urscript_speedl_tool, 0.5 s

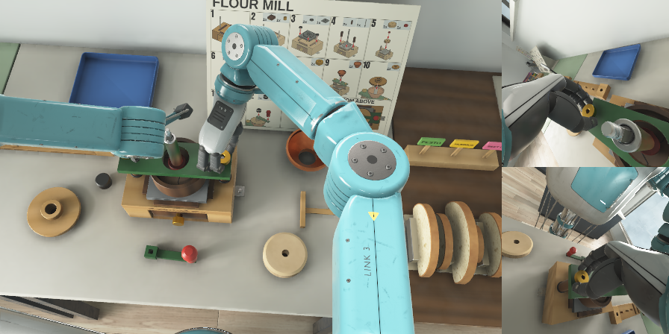R -41 746 364, 0 100 0, -58 0 -81, 25, tips 16 26 125, 25 66 125, 7 67 125. L -222 746 377, 0 100 0, 81 0 -58, 25, tips 13 -25 124, 24 -65 125, 6 -65 124. Base. Camera 918, 1 91 42, 100 -2 0

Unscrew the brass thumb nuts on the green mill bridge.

speedl(in_tool([-0.001, -0.001, 0.000, 0.02, 0.00, 1.88]), a=5) # right
rq_move(143) # right
set_thumb([-0.001, -0.015, 0.000]) # right
set_index([-0.002, 0.020, 0.001]) # right
set_middle([0.000, 0.016, 0.000]) # right
speedl(in_tool([0.002, -0.002, 0.000, 0.00, 0.00, 1.89]), a=5) # left
rq_move(140) # left
set_thumb([0.001, 0.018, 0.000]) # left
set_index([0.000, -0.016, 0.000]) # left
set_middle([0.000, -0.017, 0.002]) # left
set_base([0.000, 0.000, 0.000])
